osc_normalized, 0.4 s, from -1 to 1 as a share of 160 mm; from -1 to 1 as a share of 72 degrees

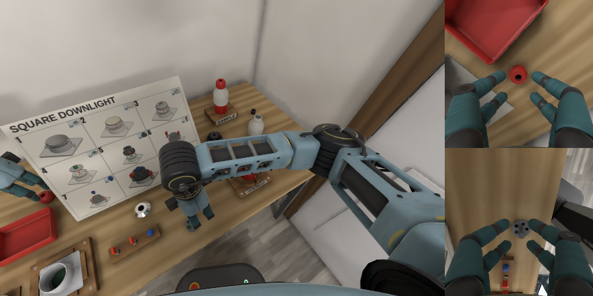R 300 48 831, 0 -1 -100, -87 -49 1, 24, tips 19 -20 131, 19 21 131, -19 20 131, -19 -20 131. L 406 517 824, 0 0 -100, 33 94 0, 35, tips 18 26 131, 19 -26 131, -19 -26 131, -19 26 131. Base. Head -6 53. Camera 127 -5 1323, 60 -6 -80, -10 -99 0

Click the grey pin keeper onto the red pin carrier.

[-0.080, 0.111, -0.028, 0.000, 0.000, 0.010, 0.56, 0.000, 0.000, 0.000, 0.000, 0.000, 0.000, 0.000, 0.000, 0.000, 0.000, 0.000, 0.000, 0.000, 0.000, 0.000, 0.000, 0.000, 0.000, 0.37, 0.000, 0.000, 0.000, 0.000, 0.000, 0.000, 0.000, 0.000, 0.000, 0.000, 0.000, 0.000, 0.000, 0.000, 0.000, 0.000, 0.000]
